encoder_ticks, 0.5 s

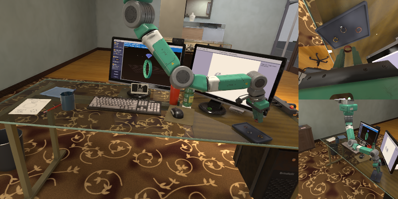R joints -148 39 -41 67 28 -76 -8, -649 79 88, -36 -8 -93, 22 -98 0, 23. Torso joints 214. Base. Camera -103 968 528, 2 -92 -40, -100 -5 7
369,2496,1584,2809,2365,1180,1960,23,214,0,0,2048

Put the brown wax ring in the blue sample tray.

337,2514,1578,2681,2413,1276,1857,22,214,0,0,2048
